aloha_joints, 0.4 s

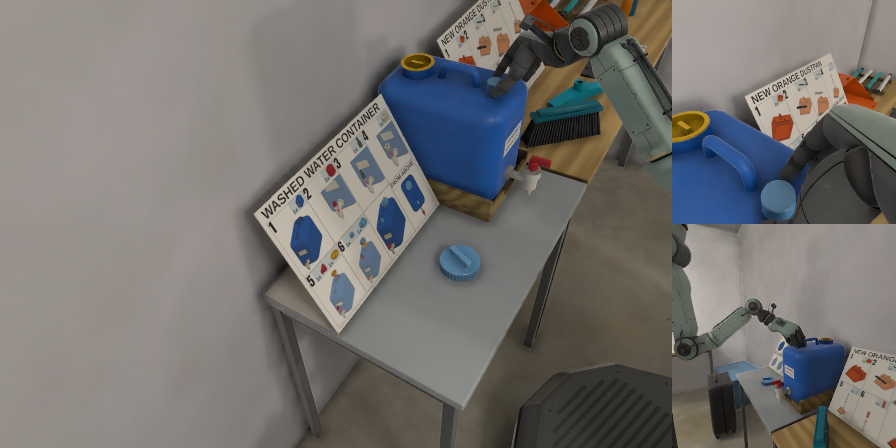R joints 9 -2 127 -6 -77 55, 592 -61 292, 45 33 -83, 60 -80 0, 28, tips 19 24 148, 19 89 150, 8 52 90, -13 48 79. Torso joints 717. Camera -21 787 935, 59 -38 -71, -62 -77 -10
[0.152, -0.027, 2.219, -0.106, -1.348, 0.957, 0.24, 0.019, 0.024, 0.148, 0.019, 0.089, 0.150, 0.008, 0.052, 0.090, -0.013, 0.048, 0.079, 0.717]

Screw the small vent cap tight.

[0.322, 0.059, 2.153, 0.270, -1.439, 0.479, 0.20, 0.019, 0.028, 0.148, 0.019, 0.084, 0.150, 0.008, 0.053, 0.090, -0.013, 0.049, 0.079, 0.717]
